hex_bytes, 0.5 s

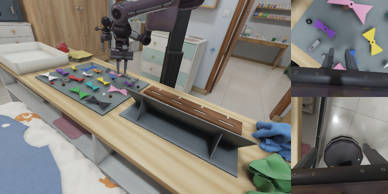R -298 321 1230, 0 100 0, 23 0 97, 110. L -97 301 722, 0 100 0, -98 0 -19, 25. Base. Camera 1157, 6 53 85, 99 -12 0

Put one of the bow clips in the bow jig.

7F97FE8048008008000007B96587FF7FA808C9AC4F800800800
